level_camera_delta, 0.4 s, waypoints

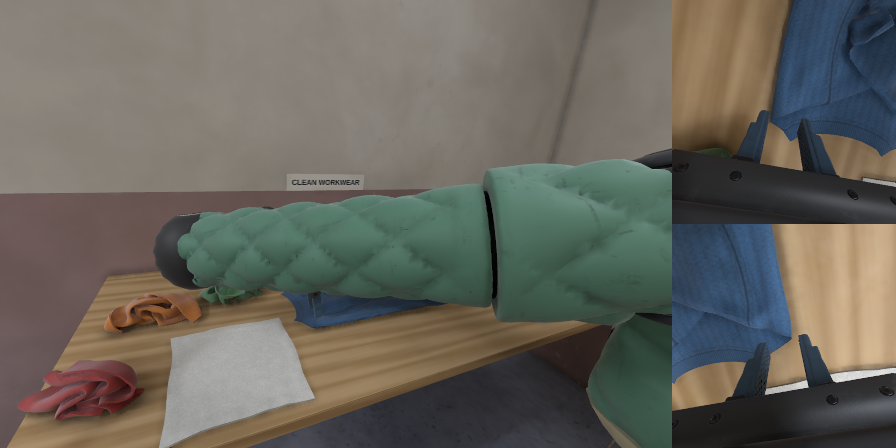R -27 465 737, 15 99 8, 41 1 -91, 34. L -135 466 941, 32 94 13, 40 -2 -91, 34. Base. Camera 531, 2 28 96, 100 -7 0

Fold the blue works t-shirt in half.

R509544505505495502501 L509540505494502498503 B500500500
